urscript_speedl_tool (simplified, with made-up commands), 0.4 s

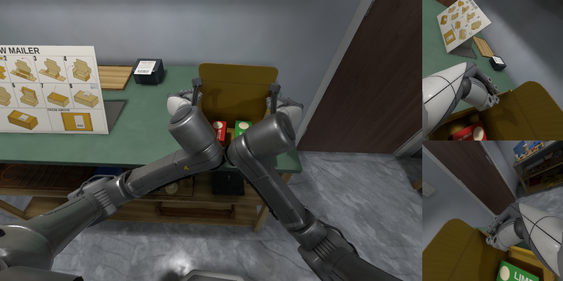R 181 374 472, -22 34 91, 97 20 15, 1, tips 17 42 134, 24 58 135, 7 60 137, -11 59 132. L -47 374 499, 45 35 82, 89 -21 -40, 0, tips 17 -41 134, 25 -55 136, 7 -58 136, -11 -59 131. Base. Camera 561, 0 76 65, 100 0 0

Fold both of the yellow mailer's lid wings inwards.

right: speedl(in_tool([-0.080, -0.010, -0.043, 0.09, 0.19, 0.05]), a=5)
right: rq_move(255)
right: set_thumb([0.000, 0.000, 0.000])
right: set_index([0.000, 0.003, 0.001])
right: set_middle([-0.002, -0.004, -0.004])
right: set_ring([0.000, 0.000, 0.000])
left: speedl(in_tool([-0.080, 0.011, -0.041, -0.08, 0.19, -0.07]), a=5)
left: rq_move(255)
left: set_thumb([0.001, -0.004, 0.000])
left: set_index([0.000, 0.000, 0.000])
left: set_middle([0.000, 0.000, 0.000])
left: set_ring([-0.003, -0.005, 0.002])
set_base([0.000, 0.000, 0.000])
